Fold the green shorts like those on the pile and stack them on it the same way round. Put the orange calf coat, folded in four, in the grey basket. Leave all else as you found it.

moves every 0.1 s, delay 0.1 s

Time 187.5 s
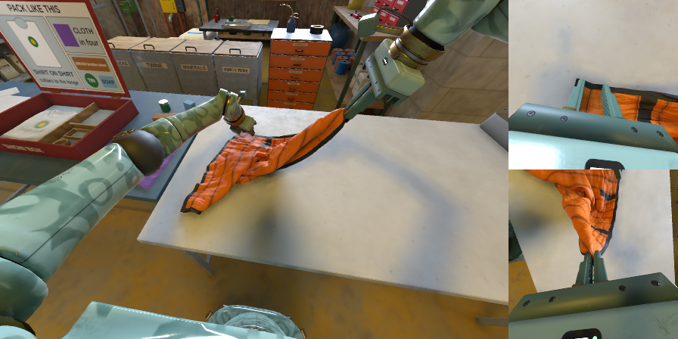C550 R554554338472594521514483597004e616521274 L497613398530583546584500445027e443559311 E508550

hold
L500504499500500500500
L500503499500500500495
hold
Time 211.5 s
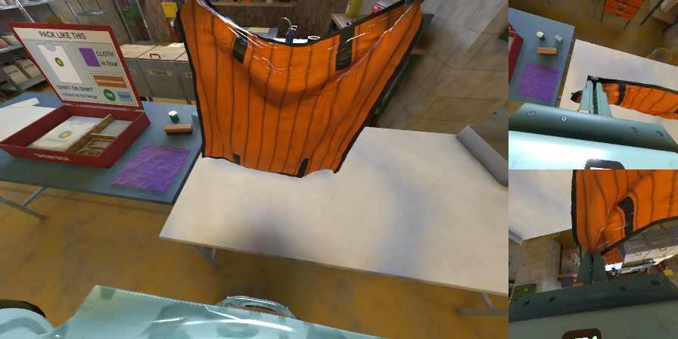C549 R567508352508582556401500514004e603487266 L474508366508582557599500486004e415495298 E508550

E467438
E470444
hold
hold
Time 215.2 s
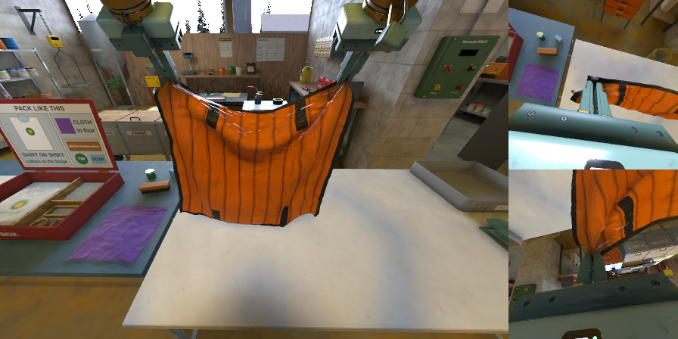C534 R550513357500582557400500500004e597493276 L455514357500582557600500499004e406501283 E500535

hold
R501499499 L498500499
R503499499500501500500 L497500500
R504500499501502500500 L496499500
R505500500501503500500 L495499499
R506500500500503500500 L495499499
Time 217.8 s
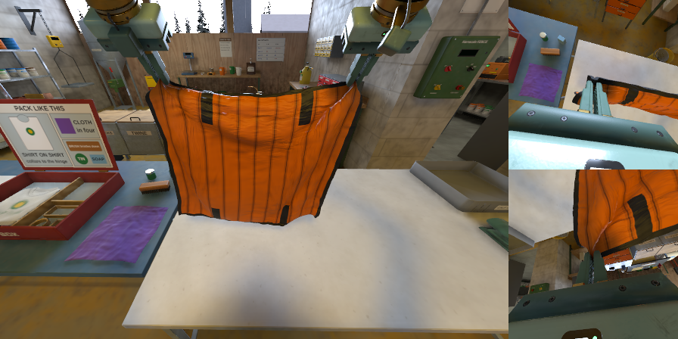C534 R556514357506582557401500511004e599493275 L450514358500582557600500499004e403502281 E500535

hold
hold
hold
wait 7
R501500505501500500500 L500499504
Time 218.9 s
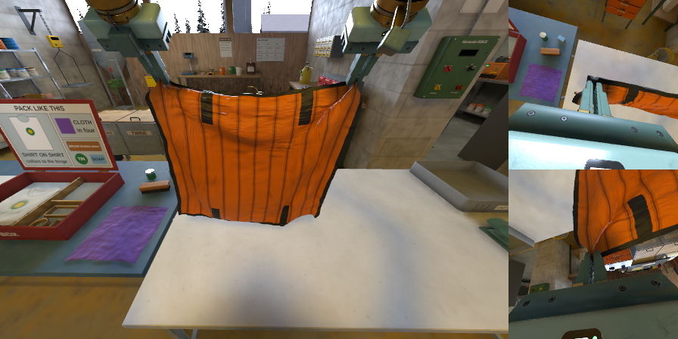C534 R556514357506582557401500511004e599493275 L450514358500582557600500499004e403502282 E500535

R502500511501501501500 L499499510
R502501518502502503500 L499501518501499500500
R502501522502503504500 L499502523502499500500
R503503524503503505500 L499503524503500500500
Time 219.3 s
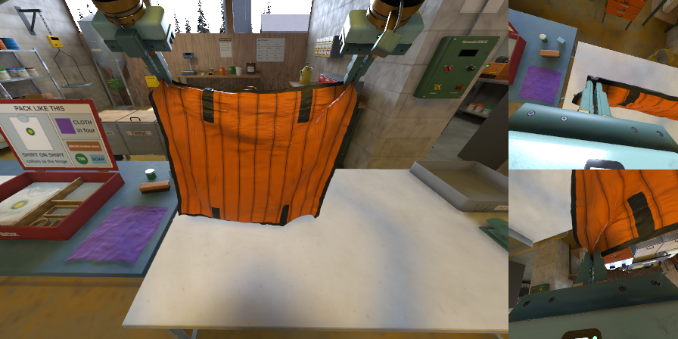C534 R556514363505581558401497513004e598494277 L450514363500582557600500500004e406502283 E500535

R503504524503503505500 L499504523503500500500
R502506522503504506500 L499507522503500500500
R501509520503504507500 L499509520503500500500
R501516515503503505500 L499515515
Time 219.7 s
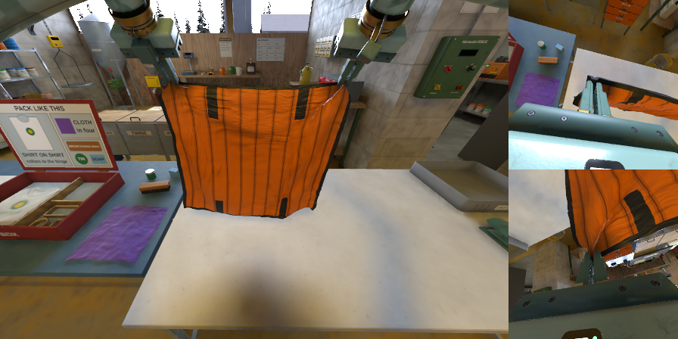C534 R557517372502580560402489518004e595497282 L449517373500580560600500499004e410504287 E500535

R501520510 L499520510502499500500
R500523505 L500523505
R500524502 L499523502
R500524499499500500500 L499524500498500500500
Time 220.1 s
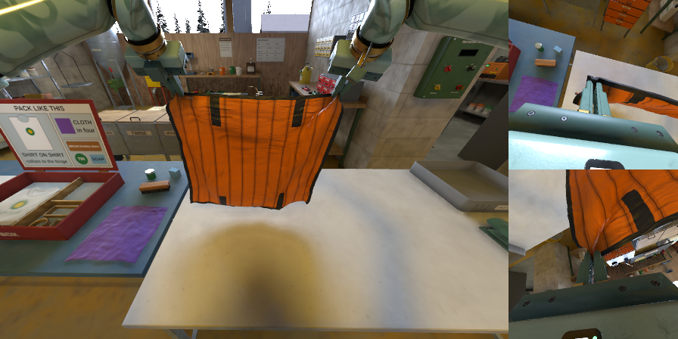C534 R557525377501578562403486519004e596502285 L449525377500578562600500500004e409509290 E500535

R500524496497500500500 L500524496497500500500
R500520489496500501500 L500520489496500501500
R500517481495500501500 L499516481496499501500
R500513476495500500500 L499512476495499500500
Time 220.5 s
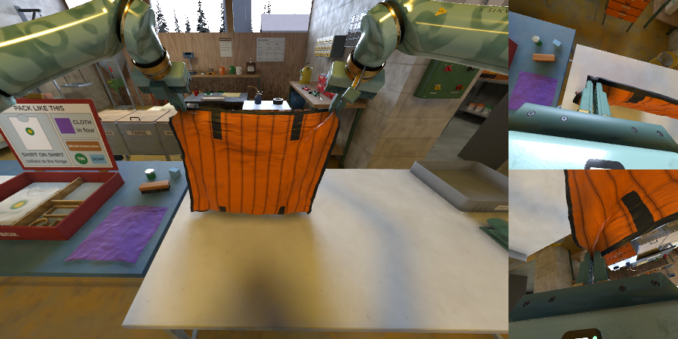C534 R557536373500581558403486520004e601506284 L449536373500581558600501500004e404514289 E500535

R500511475496500500500 L500511475495500500500
R500511475496501500500 L500510476496500500500
R500510476496501500500 L500510476496500500500
R500510475496500500500 L500510475496500500500
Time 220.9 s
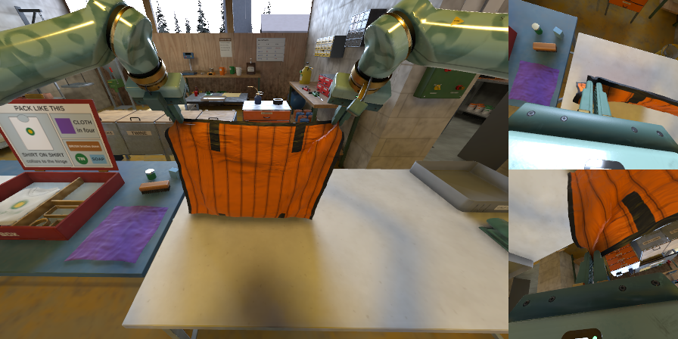C534 R557541363501584554403488521004e606506281 L449540364500585553600500499004e399515286 E500535

R500510475496500501500 L499510475496499500500
R500511476497500501500 L500511476497499500500
R499512476497500500500 L500511477497500500500
R500513477496500500500 L499512477496500500500
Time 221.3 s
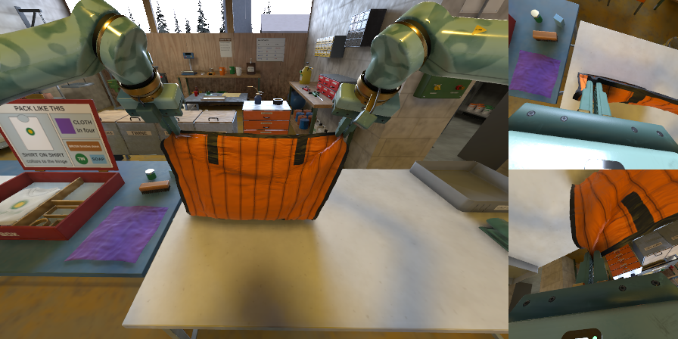C534 R558545355500586551403488521004e610507278 L449545355500587550600500500004e395516284 E500535

R499513477495500500500 L499513477495500500500
R500514477494500500500 L500515478494500500500
R500516478493501500500 L500516478493500500500
R500517478492501500500 L500516478492499500500
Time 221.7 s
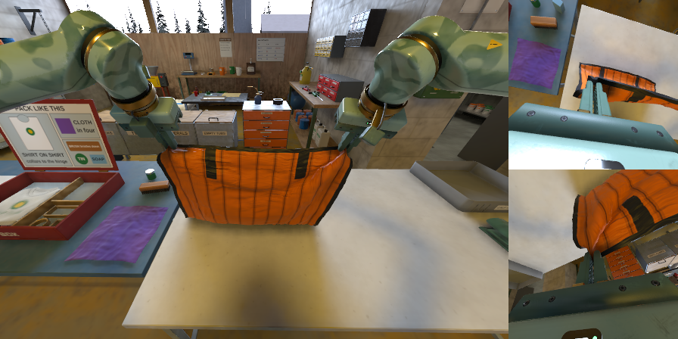C534 R557552344501590543403490522004e614509275 L449551345500590543600500499004e391518281 E500535

R500517478492500500500 L500517478492499500500
R500517479493500500500 L500517479493500500500
R500517480493500501500 L500517480493500500500
R500517480493500500500 L500517480494500500500
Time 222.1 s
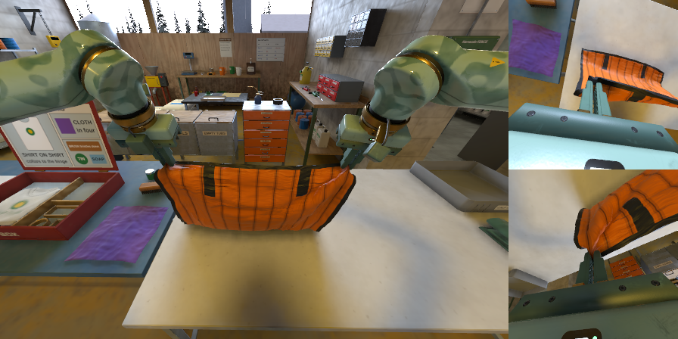C534 R557559336500594534403492523004e616511275 L449559336500594533600500500004e389521280 E500535

R500518480494500500500 L500518480494500501500
R500518480494501500500 L499518480494500500500
R499518480494501500500 L499517480494500500500
R499518480494500500500 L500517481494499500500
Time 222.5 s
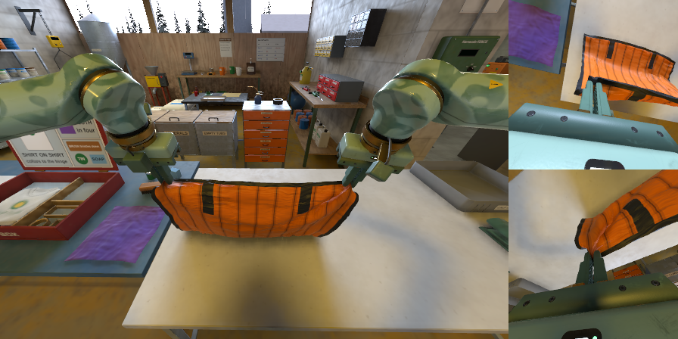C534 R557566329500596526403494524004e618513274 L449566329500597526600500499004e387523279 E500535

R500518480494500500500 L500518481494499500500
R501518481494500500500 L500518481494500500500
R500518481494500500500 L500518481494500500500
R499518481495500500500 L499518481495500500500
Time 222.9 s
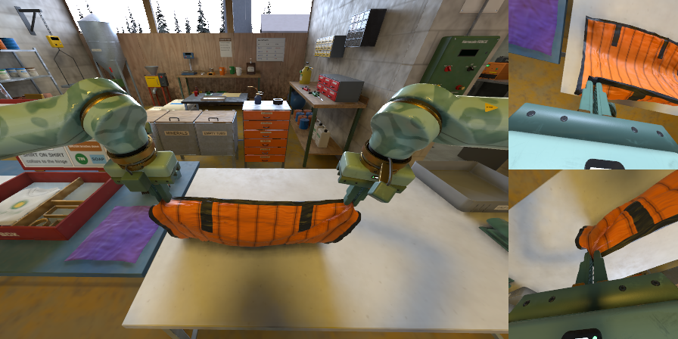C534 R557575320500598517403496524004e620517274 L449574320500599517600500500004e385527278 E500535

R500518481495500500500 L499519481495500500500
R500518481495501500500 L500518481495500500500
R500519481495501500500 L500519481494500501500
R500519481495500500500 L500519482495500501500
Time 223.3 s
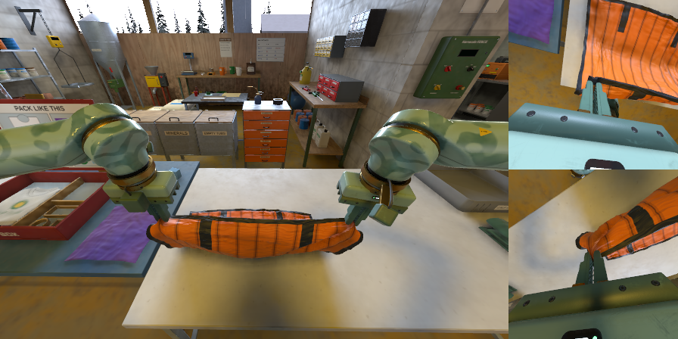C534 R557581313500599512403497525004e621520273 L449581313500599511600500499004e383530277 E500535

R500518482495500500500 L500518482495499500500
R500514485495500500500 L500514485496499500500
R500510488 L500510489497500500500
R500505493 L500505495
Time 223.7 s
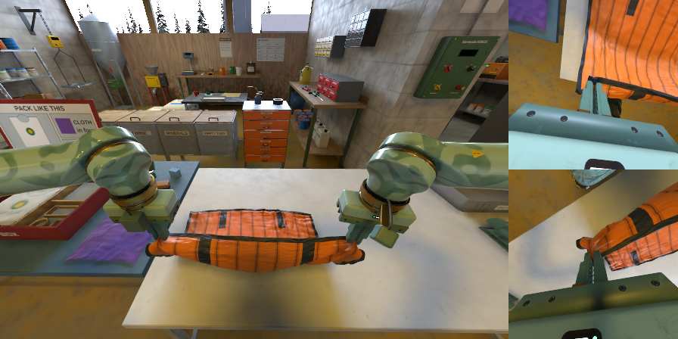C534 R557588307500600505403499525004e622523273 L449588307500600505600500500004e382534277 E500535

R500502497499500500500
hold
R500499500 L500499499
hold
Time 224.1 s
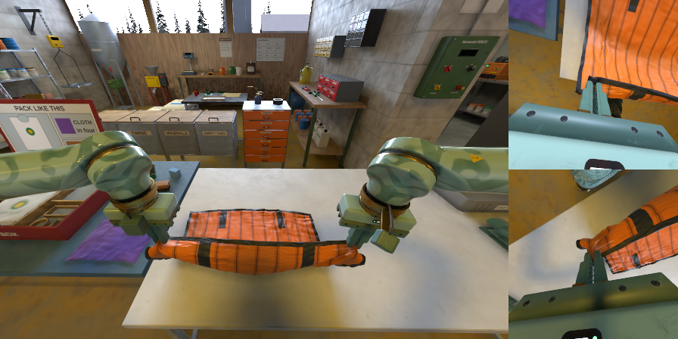C534 R557589305500600504403499524004e623524273 L449589306500600504600500500004e382535277 E500535

hold
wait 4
R498503502 L497503502
R495506505501501500500 L495507505
R494511510 L494512510501500500500
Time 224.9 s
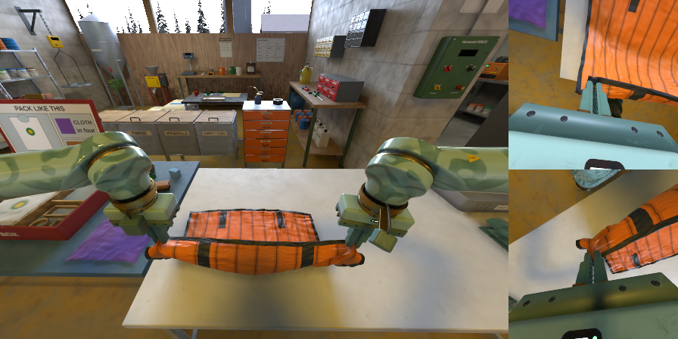C534 R556591307500600504403499525004e622524275 L448590307500600504600500499004e381535277 E500535

R494513514502500500500 L494515515502500500500
R496515516 L495516517
R497514517502500500500 L497515517502500500500
R499514517502501499500 L498514517503500500500
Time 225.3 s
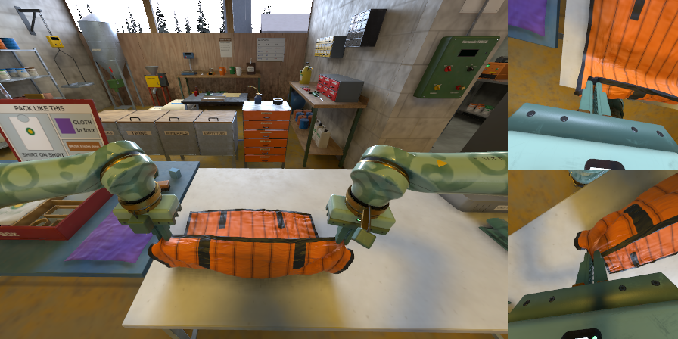C534 R554597313500600506403498525004e619527279 L446597313500600506600500499004e382538277 E500535

R500514517 L499515518503500500500
R500514518502500500500 L500515519504499500500
R500514519 L500514519504499500500
R501513519502500500500 L500513519504500500500
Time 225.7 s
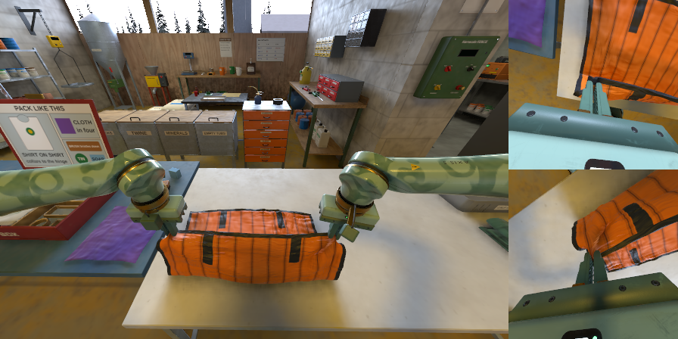C534 R554602320500600508403498525004e616529282 L446602320500600510600500500004e383541279 E500535

R501513519502500500500 L500513519504500500500
R501513519502500500500 L500513520504500500500
R500513519 L500513520504500500500
R500512519502500500500 L500512520503500500500
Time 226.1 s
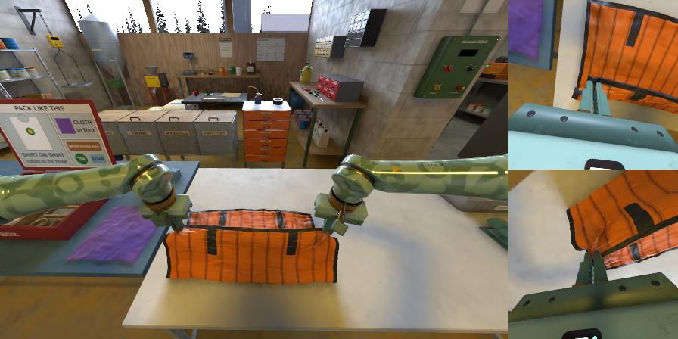C534 R554608328500600510403498525004e614532285 L446608329500599515600500499004e385544281 E500535

R500512519 L500512519503500500500
R501513519502501499500 L500512519504500500500
R501513519 L500513519504499500500
R501513519502500500500 L499513519503499500500
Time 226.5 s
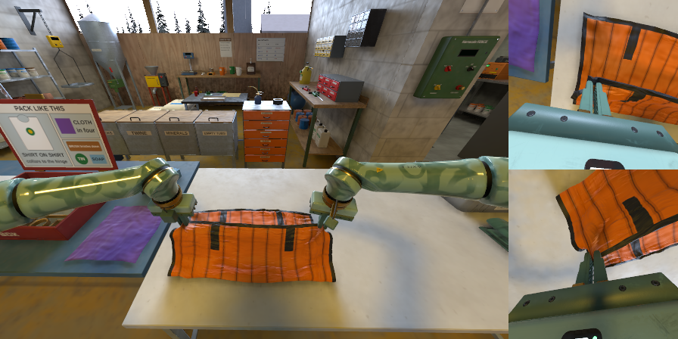C534 R554614336501599512403498525004e610535289 L446614337500598519600500499004e388547284 E500535

R500513519 L500513519504500500500
R501513519502499500500 L500513519504500500500
R500513518 L500513519504500500500
R500514518501499499500 L500514519504500500500
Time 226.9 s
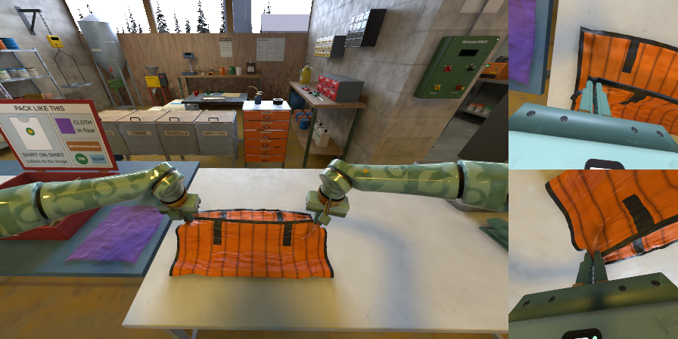C534 R554620345500599514403497524004e605540292 L446620346500597524600500499004e392552287 E500535

R501514518501498499500 L500514519504500500500
R501514518501498499500 L500514519504499500500
R501514518502498499500 L499513519505499500500
R500514518502498499500 L500514518505500500500
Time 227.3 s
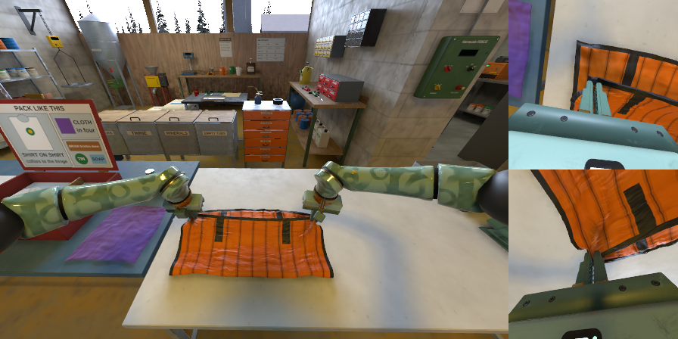C534 R554625352500599515402497522004e602543295 L446625353501596529600500500004e395555288 E500535

R501514518501498500500 L499514518504500500500
R501514518501497500500 L500515518504500501500
R501514518501497499500 L500514518505500501500
R500514517501498499500 L500514518505500500500
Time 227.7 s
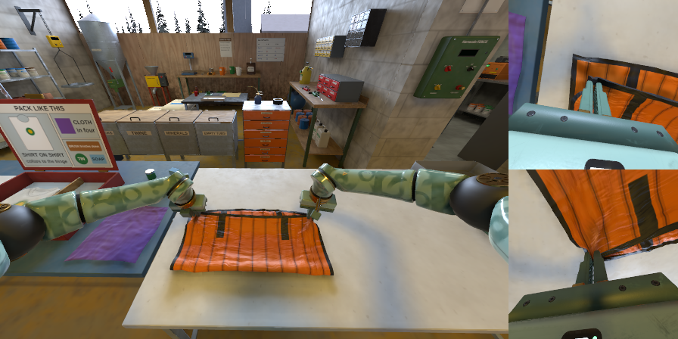C534 R555633361500599516402497518004e594549298 L446633362500594535600500499004e400560291 E500535

R500514516501498499500 L499513517504499500500
R500511514502498499500 L499512514504499500500
R501508510 L500508510
R501504505501499500500 L500504505502500500500
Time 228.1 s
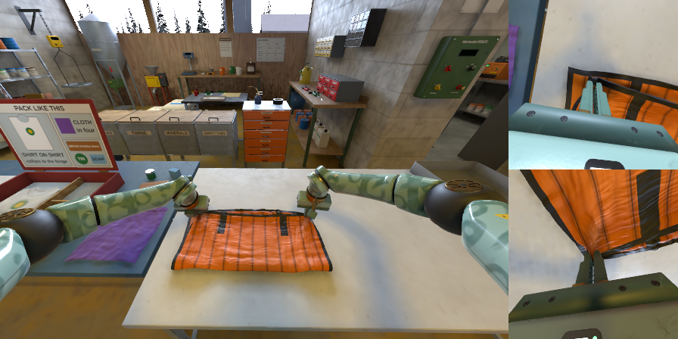C534 R555637366501598517401498515004e590553300 L446637368500592540600500500004e404564292 E500535

hold
hold
hold
R500500501 L499500500
R500500502 L499501501
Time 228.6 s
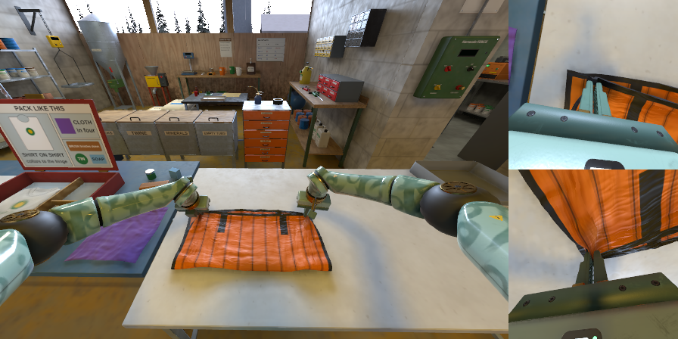C534 R555638367500598518401497515004e588554300 L446638369501591540600500499004e405565292 E500535

R500501503 L499501503
R500502504 L499502504
R500503504 L499502504
R500502505 L498502503
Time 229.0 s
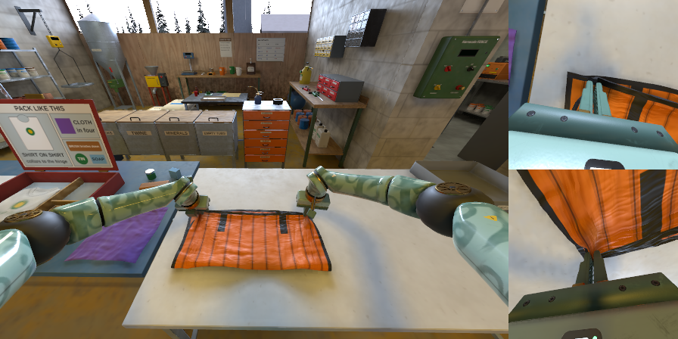C534 R555639368500598517401497515004e587555300 L446639370501591540600500499004e405565292 E500535

R500501504 L498501502
R500501502 L499501502
hold
hold
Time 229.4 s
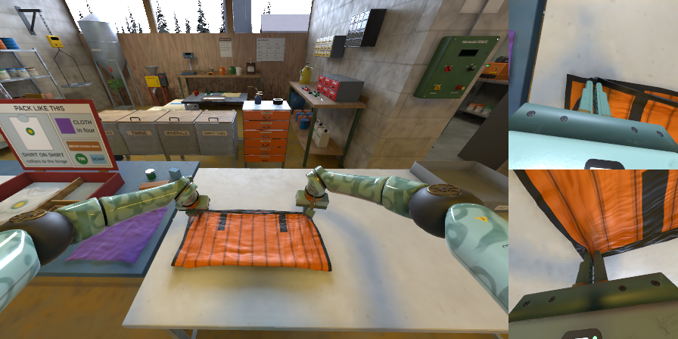C534 R554640370500598518401497515004e585557301 L446640371501591540600500499004e407566293 E500535

R501499500
hold
R500499500500500500521 L499499500500500500521
hold
hold
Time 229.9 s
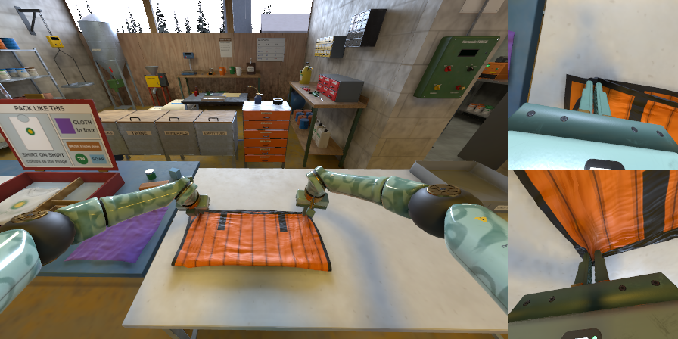C534 R555640370500598518401497515025e585557301 L445640372501591540600500499021e407566293 E500535

hold
R500500499500500499525 L501500499500500500525
hold
R500499500500500500500
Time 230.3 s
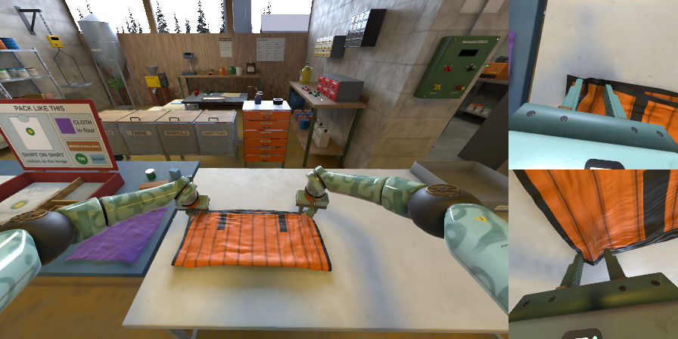C534 R554640370501598517401498515050e584557301 L446640372501591540600500499050e407566293 E500535

hold
R500498499500500500505 L500498499500500500505
R502493498 L499492499
R504486498500500500505 L498485498500500500505e494488500
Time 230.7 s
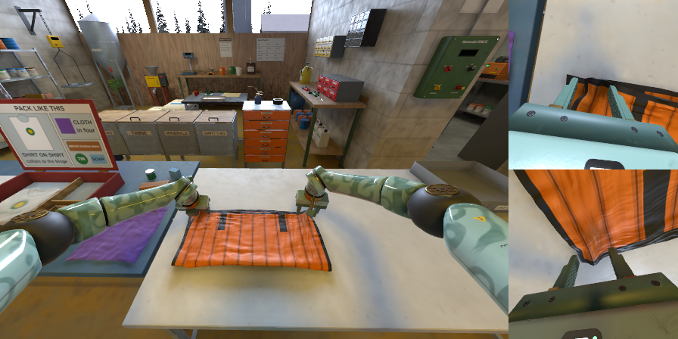C534 R554640370501598517401498515055e585556301 L446639371501592540600500499055e406565293 E500535

R504476497 L498475496
R502470496500501500500 L499470494
R500475496499507502500 L500474495
R500484496497514503500 L501483497
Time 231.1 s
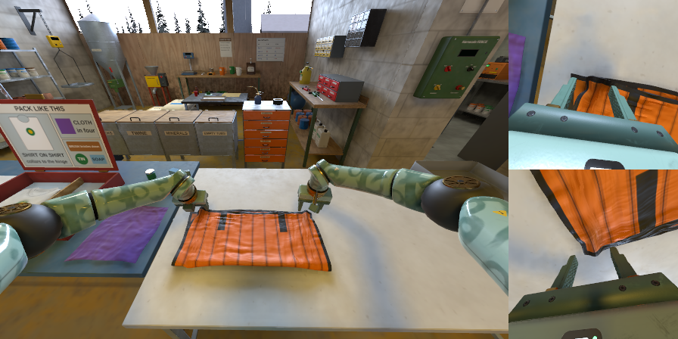C534 R556631369501598518401498515060e589551300 L445631370501591540600500499060e403560292 E500535

R499490496496517503500 L503489498499500500500
R498489495497518503500 L503489498
R497488493497519504500 L505488497499500500500
R497487491497519504500 L505487496
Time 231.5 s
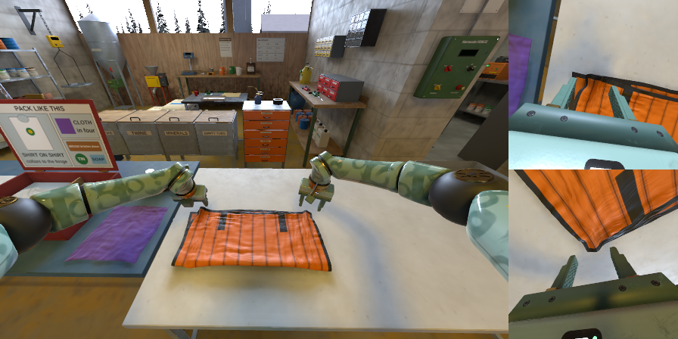C534 R555625367500599513408494540060e590547300 L446625369500592540600500499060e402556292 E500535

R497487490496518504500 L507486496499500500500
R497486489496518503500 L508486496
R496485489497519503500 L509485496499500500500
R495484488497519504500 L510484495
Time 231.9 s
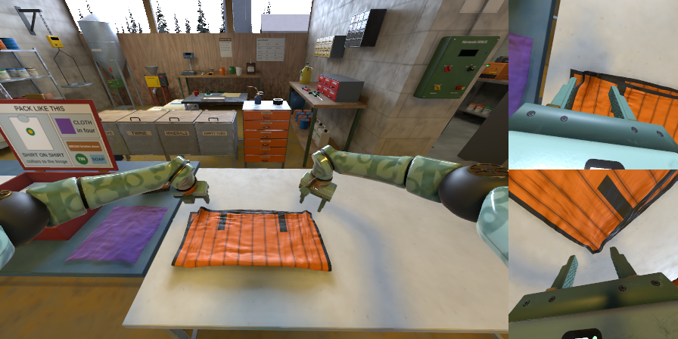C534 R554620363497600508423493563060e593544299 L449619368500592538600500500060e402553293 E500535

R495483486497518504500 L511484495499500500500
R494482486497518504500 L511483495499500500500
R494483485496518504500 L512482495
R493482485496519504500 L513481494499500500500
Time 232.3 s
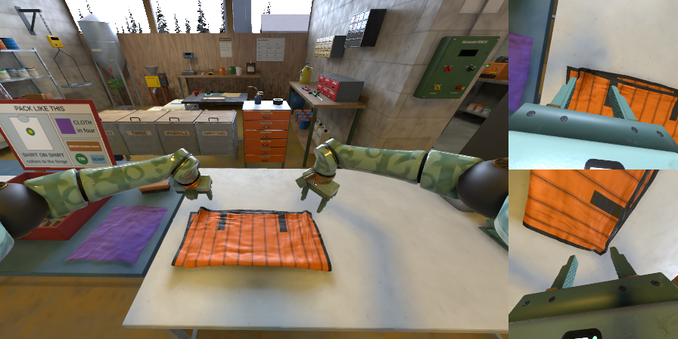C534 R552614358494600505440492580060e596541298 L452613366500593537600500500060e403550294 E500535

R493481484496519504500 L513481494
R493481484497518503500 L514480494499500500500
R493480483497518503500 L514480494498500500500
R492479483496518504500 L514479494
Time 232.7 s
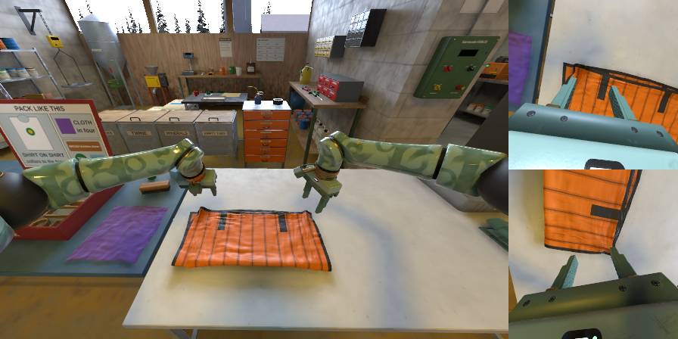C534 R549606352490599502464494593060e600538296 L458606364500593536600500500060e405546296 E500535

R493479483496519504500 L514479494
R493480484497518504500 L514479494
R494483486497515503500 L512483494499501500500
R495487489498510502500 L509487496
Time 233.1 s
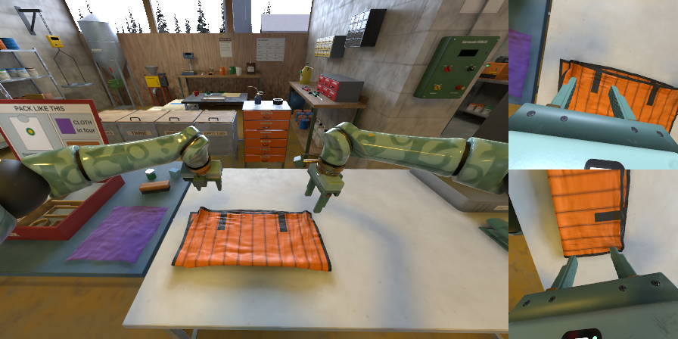C534 R546597345484599501493498600060e605534292 L464596361500594535600500500060e408540297 E500535

R497493494499506501500 L505493498
R499497498
hold
hold
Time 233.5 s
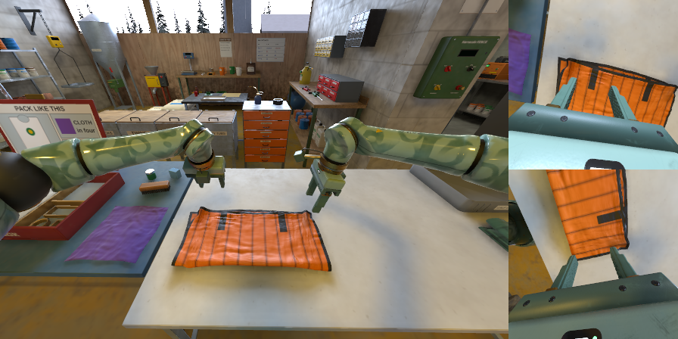C534 R545594343483599500501500600060e606534292 L466594360500594534600500499060e409539298 E500535

R500501499 L499500500
R500505500e500503501 L500505500e499504501
R500512500e501512503 L500512500e499512503
R500520500499500500500e502522504 L500521500499500500500e498520505
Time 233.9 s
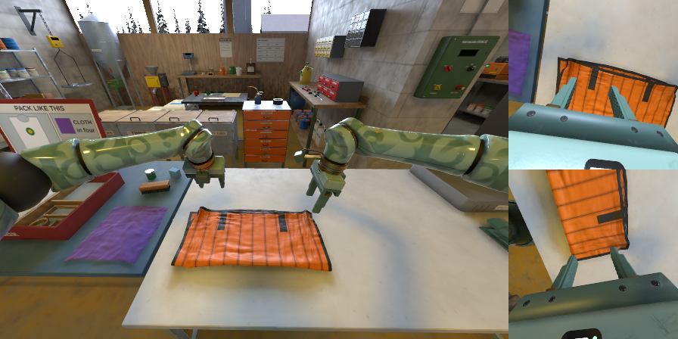C534 R545595342483599500501500600060e606534292 L466594360500594534600500499060e409539298 E500535

R500526500e503527505 L500526501e497525505
R500526500e504527505 L500526500e497525505
R500522500e504524504 L500522500e496523505
R500519499e504523504 L500519499e496521505
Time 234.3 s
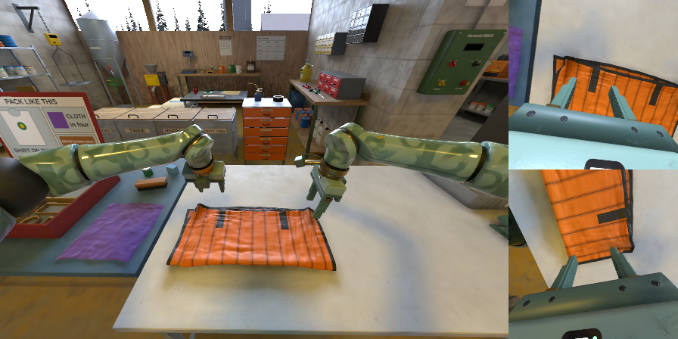C534 R545597339483599499501501600060e607536290 L466596357500594533600500499060e407540296 E500535

R500519499e504522504 L500519499e496521505
R500519500e504522504 L500519500e496521505
R499519500e504523505 L500519500e496521506
R499520499e505525505 L500520499e496523506
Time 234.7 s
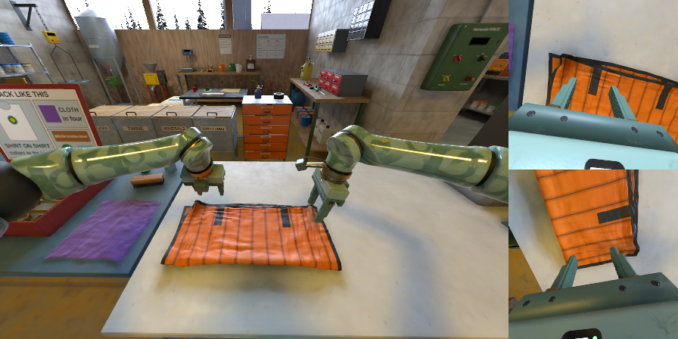C534 R545597335483599499501501600060e609536288 L466596353500594533600500499060e406540294 E500535

R500519499e505525505 L500520499e495523506
R500514499e506523504 L500514499e495520506
R500507499e505517503 L500506499501500500500e496514505
R500501499501500500500 L500500499
